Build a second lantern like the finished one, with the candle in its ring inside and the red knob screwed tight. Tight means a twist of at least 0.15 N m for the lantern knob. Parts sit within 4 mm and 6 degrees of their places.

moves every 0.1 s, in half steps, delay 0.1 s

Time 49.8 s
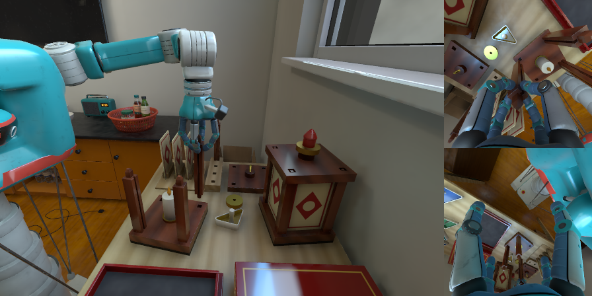C526 R406519313500600500526500597126t500427623i572500623m500572623r428500623e404479242 L487552365500600500484500401015t500514622i515500622m500485622r486500622e462497434

L496506491
L496506498500502500500
hold
hold
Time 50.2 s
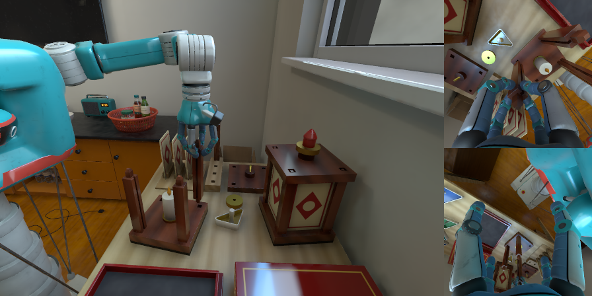C526 R406519313500600500526500597126t500427623i572500623m500572623r428500623e404479242 L486554364500600501478501402015t500514622i515500622m500485622r486500622e463499432

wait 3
L500506500499500497500
L500514500499502497500
L498518499
L498518499
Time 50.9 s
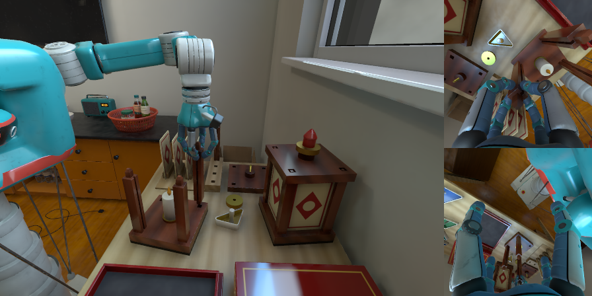C526 R406519313500600500526500597126t500427623i572500623m500572623r428500623e404479242 L487556363501600500478500402015t500514622i515500622m500485622r486500622e463499432

L497518501
L497518501
L498514499
L498508499
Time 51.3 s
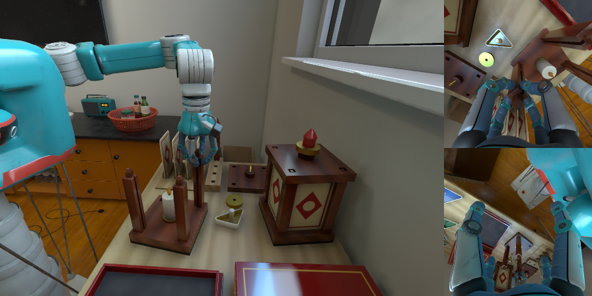C526 R406519313500600500526500597126t500427623i572500623m500572623r428500623e404479242 L487561363501600500478500403015t500514622i515500622m500485622r486500622e464502432

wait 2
L499500502t500489494i484500491m500517491r516500491
Lt500501500i499500500m500501500r501500500
Lt500501500i501500500m500499500r499500500
Lt500502500i502500500m500498500r498500500
Lt500503500i503500500m500497500r497500500
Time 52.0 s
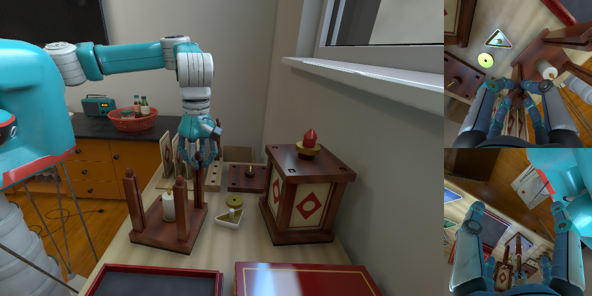C526 R406519313500600500526500597126t500427623i572500623m500572623r428500623e404479242 L487562363501600500478500403019t500516623i516500623m500484623r484500623e464502432

Lt500506500i506500500m500494500r494500500
Lt500506500i506500500r494500500
Li504500500
hold
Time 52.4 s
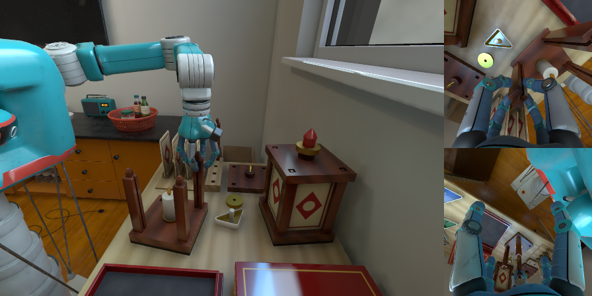C526 R406519313500600500526500597126t500427623i572500623m500572623r428500623e404479242 L487562363501600500478500403029t500521623i521500623m500479623r479500623e464503432

hold
hold
hold
L497482501
L499464502t500498500i498500500m500502500r502500500
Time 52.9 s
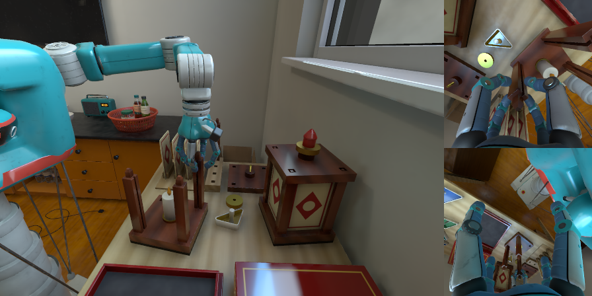C526 R406519313500600500526500597126t500427623i572500623m500572623r428500623e404479242 L487562363501600500478500403033t500523623i523500623m500477623r477500623e464503432

L501442503499498497500t500497499i496500499m500506498r505500499
L501428507498494499500t500499500i499500500m500502500r502500500
L501444525500482500500t500497499i496500499m500505498r504500499
L504474542500470500500t500501501i501500501m500499501r499500501e485478530
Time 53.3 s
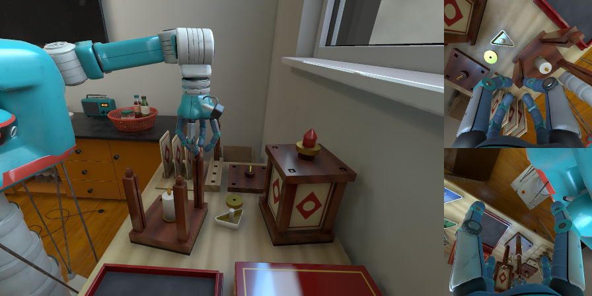C526 R406519313500600500526500597126t500427623i572500623m500572623r428500623e404479242 L487549365502600499481500402027t500521623i521500622m500480622r480500622e463498433

L506490550500464500500t500501501i501500501m500498501
L506494550500462500500t500501501
L505498549500464500500
L505498549500464500500
